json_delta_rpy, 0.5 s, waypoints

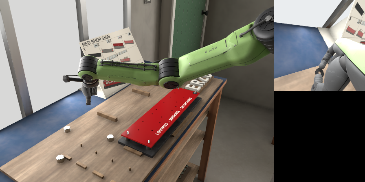R 468 -643 80, 0 0 -100, -27 -96 0, 7, tips 18 31 107, 18 61 108, 7 45 63, -10 42 56. Base. Camera 667 229 579, -39 -80 -45, -90 43 1

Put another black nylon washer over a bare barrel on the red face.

{"arm": {"position": {"x": 2.5, "y": -2.3, "z": -2.8}, "rotation": {"roll": 0.1, "pitch": 0.0, "yaw": 0.0}, "grip": 0.00, "thumb": {"thumb_x": 0.1, "thumb_y": 5.4, "thumb_z": -2.8}, "index": {"index_x": 1.2, "index_y": -6.1, "index_z": -2.8}, "ring": {"ring_x": 0.0, "ring_y": 0.0, "ring_z": -0.1}}, "base": {"forward": -19.5, "left": -0.6, "turn_left": 3.0}}
